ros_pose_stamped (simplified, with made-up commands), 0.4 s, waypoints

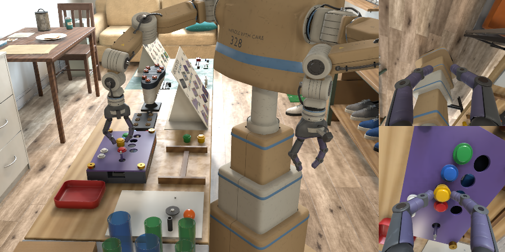R 489 -270 80, -1 -2 -100, -93 38 0, 29, tips 0 -22 146, 0 23 146. L 246 369 162, 0 0 -100, 93 -37 0, 32, tips 0 24 146, 0 -24 147. Base. Camera 1116 912 749, -57 -70 -43, -77 64 -2
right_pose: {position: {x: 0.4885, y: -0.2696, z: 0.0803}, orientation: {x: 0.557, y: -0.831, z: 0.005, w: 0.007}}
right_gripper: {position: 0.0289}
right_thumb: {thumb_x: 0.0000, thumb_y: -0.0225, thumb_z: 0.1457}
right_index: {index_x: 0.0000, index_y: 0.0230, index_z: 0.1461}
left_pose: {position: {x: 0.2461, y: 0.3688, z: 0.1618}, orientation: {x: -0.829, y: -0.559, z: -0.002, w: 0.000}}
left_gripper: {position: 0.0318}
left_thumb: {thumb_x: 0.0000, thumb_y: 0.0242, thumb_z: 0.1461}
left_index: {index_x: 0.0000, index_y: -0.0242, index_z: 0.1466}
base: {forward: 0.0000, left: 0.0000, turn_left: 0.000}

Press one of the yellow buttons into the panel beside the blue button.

right_pose: {position: {x: 0.4888, y: -0.2702, z: 0.0730}, orientation: {x: 0.557, y: -0.831, z: 0.006, w: 0.006}}
right_gripper: {position: 0.0141}
right_thumb: {thumb_x: 0.0000, thumb_y: -0.0146, thumb_z: 0.1429}
right_index: {index_x: 0.0000, index_y: 0.0109, index_z: 0.1425}
left_pose: {position: {x: 0.2462, y: 0.3689, z: 0.1617}, orientation: {x: -0.829, y: -0.559, z: -0.002, w: 0.000}}
left_gripper: {position: 0.0322}
left_index: {index_x: 0.0000, index_y: -0.0246, index_z: 0.1465}
